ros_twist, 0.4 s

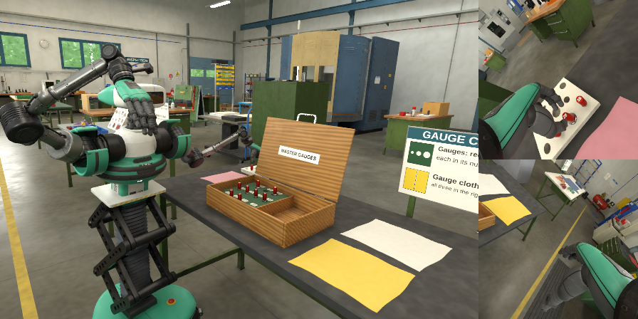R 470 -210 441, 0 0 -100, 100 0 0, 96, tips 15 -12 123, 21 106 124, 4 106 125, -13 107 122, -28 104 102. L 128 787 84, 1 0 -100, -49 -87 0, 26, tips 15 -26 124, 24 -67 126, 6 -67 125, -10 -41 66, -21 -39 60. Base. Camera 1242 -667 573, -64 73 -25, 75 66 3

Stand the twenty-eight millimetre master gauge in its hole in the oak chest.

right_twist: {linear: {x: 0.000, y: 0.000, z: 0.000}, angular: {x: 0.00, y: 0.00, z: 0.00}}
right_gripper: {position: 0.096}
right_thumb: {thumb_x: 0.000, thumb_y: 0.000, thumb_z: 0.000}
right_index: {index_x: 0.000, index_y: 0.000, index_z: 0.000}
right_middle: {middle_x: 0.000, middle_y: 0.000, middle_z: 0.000}
right_ring: {ring_x: 0.000, ring_y: 0.000, ring_z: 0.000}
right_little: {little_x: 0.000, little_y: 0.000, little_z: 0.000}
left_twist: {linear: {x: 0.005, y: -0.005, z: -0.058}, angular: {x: 0.00, y: 0.00, z: 0.00}}
left_gripper: {position: 0.026}
left_thumb: {thumb_x: 0.000, thumb_y: 0.000, thumb_z: 0.000}
left_index: {index_x: 0.000, index_y: 0.000, index_z: 0.000}
left_middle: {middle_x: 0.000, middle_y: 0.000, middle_z: 0.000}
left_ring: {ring_x: 0.000, ring_y: 0.000, ring_z: 0.000}
left_little: {little_x: 0.000, little_y: 0.000, little_z: 0.000}
cmd_vel: {linear: {x: 0.000, y: 0.000}, angular: {z: 0.000}}
